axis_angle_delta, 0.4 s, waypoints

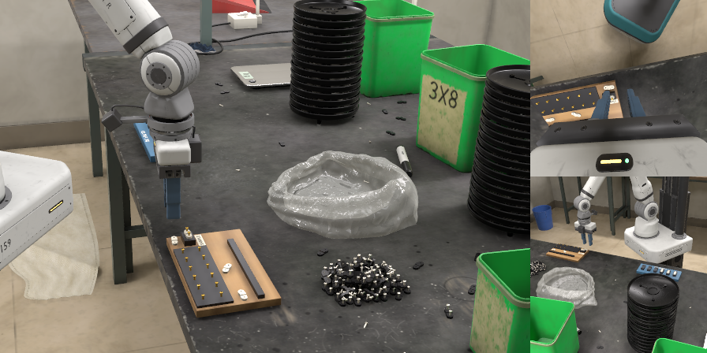R 457 3 828, -1 1 -100, -49 87 1, 30. Camera 919 -1003 1385, -27 87 -42, 95 31 3

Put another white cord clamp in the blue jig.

position: 1.0 -1.8 -2.1; rotation: -0.57 -0.10 -0.82 1.2
